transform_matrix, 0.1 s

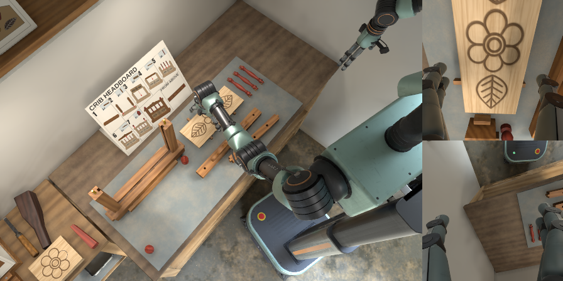R 381 -352 337, 0 0 -100, 0 100 0, 126, tips 0 -75 146, 12 74 147, -12 74 147. L 589 199 68, 0 0 -100, -97 -26 0, 126, tips 0 75 146, 12 -74 146, -12 -74 147. Base. Camera 59 531 1415, 30 -20 -93, -56 -83 0
right matrix: -1.000 0.000 -0.002 0.381 0.000 1.000 0.002 -0.352 0.002 0.002 -1.000 0.337; gripper: 0.126; thumb: 0.000 -0.075 0.146; index: 0.012 0.074 0.147; middle: -0.012 0.074 0.147
left matrix: 0.257 -0.966 0.000 0.589 -0.966 -0.257 0.002 0.199 -0.001 -0.001 -1.000 0.068; gripper: 0.126; thumb: 0.000 0.075 0.146; index: 0.012 -0.074 0.146; middle: -0.012 -0.074 0.147
base: 0.000 0.000 0.000

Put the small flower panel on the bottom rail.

right matrix: -1.000 0.000 -0.001 0.381 0.000 1.000 0.001 -0.352 0.001 0.001 -1.000 0.337
left matrix: 0.257 -0.966 0.002 0.589 -0.966 -0.257 0.001 0.200 -0.001 -0.002 -1.000 0.047
